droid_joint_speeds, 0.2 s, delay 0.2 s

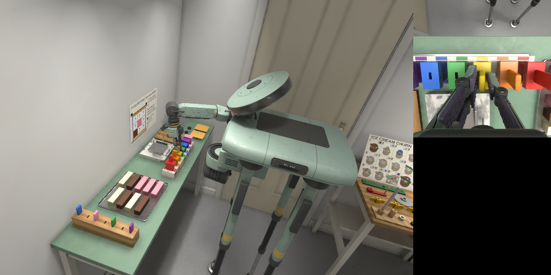R joints 96 107 -78 120 -64 102 26, 510 -217 130, -21 0 -98, 0 100 0, 18. Torso joints 618. Base. Camera 139 878 947, 16 -83 -53, -95 -27 14

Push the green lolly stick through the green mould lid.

[0.01, 0.08, 0.13, -0.07, 0.12, 0.09, -0.02, 0.82, 0.000, 0.000, 0.000, 0.00]
